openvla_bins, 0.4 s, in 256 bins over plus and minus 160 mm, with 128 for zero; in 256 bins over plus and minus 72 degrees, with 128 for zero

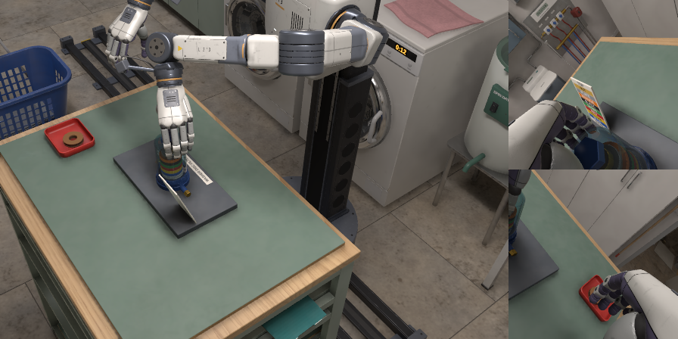R -314 -285 1583, -3 72 69, -56 56 -61, 66, tips 15 6 124, 21 87 125, 4 88 126, -12 88 122, -28 90 109. L -200 -63 1435, -3 72 69, -21 -68 70, 66, tips 15 -6 125, 20 -88 125, 4 -87 125, -13 -82 122, -28 -84 109. Base. Camera 2024, 3 -72 -70

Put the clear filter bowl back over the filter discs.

128 128 128 128 128 128 175 128 128 128 128 128 128 128 128 128 128 128 128 128 128 128 129 128 129 126 188 186 136 128 128 128 128 128 128 128 128 128 128 128 128 128 128 128 128 128 128
